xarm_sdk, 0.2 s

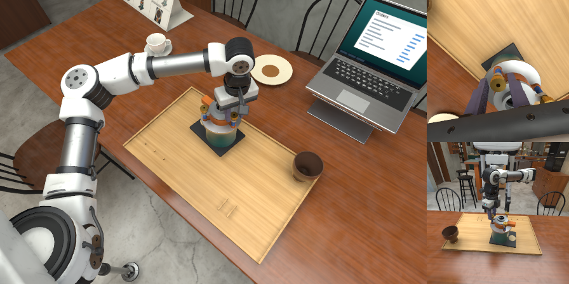R 764 -3 930, 0 0 -100, -87 49 0, 33. Base. Camera 385 -250 1537, 38 34 -86, 64 -77 -2
arm.set_servo_cartesian([763.6, -3.1, 930.4, 180.0, 0.0, -119.4])
arm.set_gripper_position(254)
base.move(0.0, 0.0, 0.0)

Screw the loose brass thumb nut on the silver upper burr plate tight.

arm.set_servo_cartesian([763.7, -3.0, 930.5, 180.0, 0.0, -88.9])
